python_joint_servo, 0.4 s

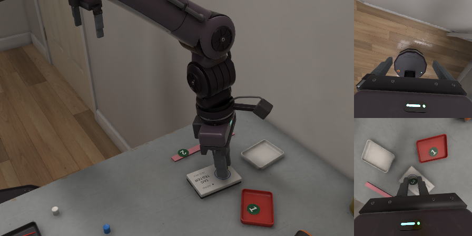R joints 56 91 -93 78 -47 -1 141, 327 -651 40, 8 -15 -98, -87 -50 0, 24. L joints 11 -8 -29 96 -4 -109 34, 443 -4 99, 0 0 -100, 0 -100 0, 110. Torso joints 797. Camera -122 -988 575, 55 58 -60, 72 -69 0
right.servo_j([0.972, 1.583, -1.622, 1.369, -0.820, -0.012, 2.456])
right.gripper.move(0.024)
left.servo_j([0.189, -0.132, -0.514, 1.672, -0.063, -1.901, 0.588])
left.gripper.move(0.110)
torso.move(0.797)

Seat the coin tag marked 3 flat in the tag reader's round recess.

right.servo_j([0.985, 1.506, -1.602, 1.213, -0.932, 0.125, 2.386])
right.gripper.move(0.023)
left.servo_j([0.187, -0.131, -0.514, 1.676, -0.063, -1.901, 0.588])
